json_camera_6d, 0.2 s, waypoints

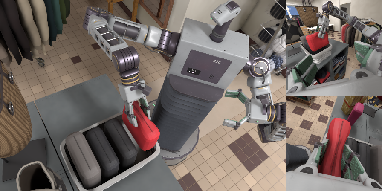R -15 82 844, 19 88 43, -83 38 -40, 45. L 320 46 881, -97 -13 22, 20 -90 37, 112. Camera 2015, 15 -55 -82
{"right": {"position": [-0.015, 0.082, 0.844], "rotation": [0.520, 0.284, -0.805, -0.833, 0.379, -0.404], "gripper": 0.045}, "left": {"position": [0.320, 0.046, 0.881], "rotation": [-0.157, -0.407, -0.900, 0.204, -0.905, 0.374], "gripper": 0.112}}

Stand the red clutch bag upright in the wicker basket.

{"right": {"position": [-0.022, 0.100, 0.870], "rotation": [0.516, 0.279, -0.810, -0.836, 0.370, -0.405], "gripper": 0.042}, "left": {"position": [0.320, 0.046, 0.881], "rotation": [-0.155, -0.408, -0.899, 0.204, -0.904, 0.375], "gripper": 0.112}}
